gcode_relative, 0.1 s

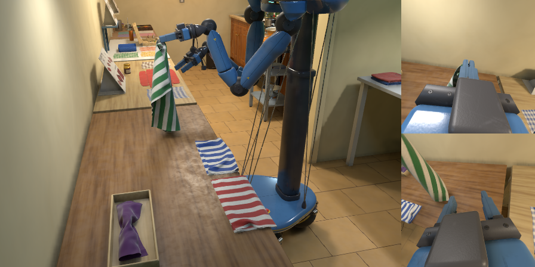R 508 -225 1073, 82 35 -45, 40 -92 0, 60. L 625 62 1289, 98 0 -19, -1 -100 0, 2. Base. Camera 775 1646 1540, -18 -89 -42, -98 21 -2

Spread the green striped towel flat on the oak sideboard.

T1 G91 G1 X1.5 Y0.9 Z1.6 A0.3 B-0.8 C0.5 S59.6
T2 G91 G1 X0.9 Y1.4 Z8.7 A-0.1 B-1.4 C0.0 S0.0
